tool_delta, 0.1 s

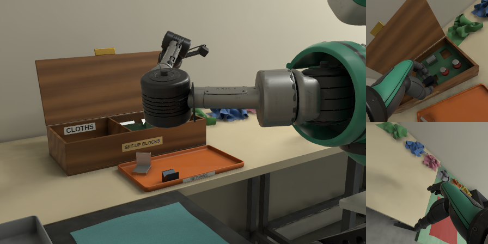R 564 299 1347, 0 100 0, -50 0 87, 96, tips 15 -12 123, 21 106 124, 4 106 125, -13 107 122, -28 104 102. L -62 290 1186, 1 100 0, 54 0 -84, 22, tips 15 -28 124, 24 -65 125, 6 -65 125, -10 -42 56, -22 -42 51. Base. Camera 434, 0 27 96, 100 1 0

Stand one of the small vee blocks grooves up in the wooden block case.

R500500500 L491467513501500504485t503474490i498515495m500514494r500500500l500500500 B500500500
